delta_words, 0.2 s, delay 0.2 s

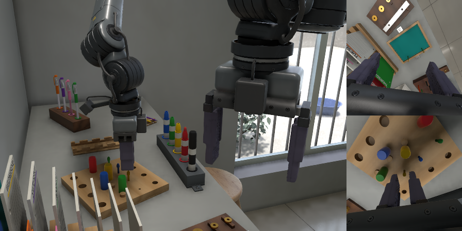R -105 372 704, 0 100 0, -7 0 100, 22. L 102 203 390, 0 100 0, 90 0 -43, 94. Base. Camera 442, 0 34 94, 100 -1 0

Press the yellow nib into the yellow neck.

R right 1 down 18 away 1 tipaway 0 L right 0 B500500500
